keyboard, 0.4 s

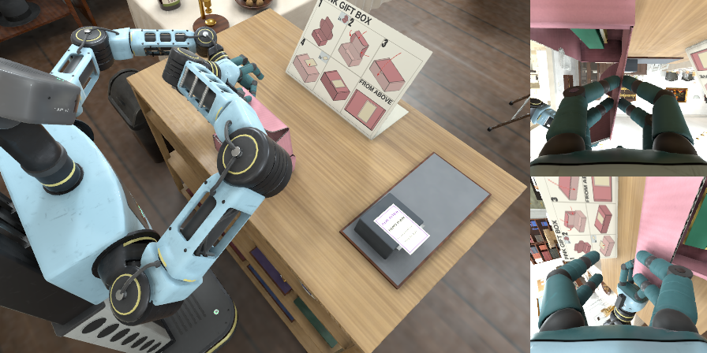R -49 611 666, 57 65 50, -49 76 -43, 47, tips 19 -32 131, 19 31 131, -19 30 131, -19 -32 131. L -53 718 706, 58 41 -70, 77 0 64, 0, tips 18 10 128, 19 -5 127, -19 -13 129, -19 5 127. Base. Camera 1715, -1 85 53, 100 1 0

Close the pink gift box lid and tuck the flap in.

R> a6 f9 s6 i3 l3 z2 middle 0 2 1
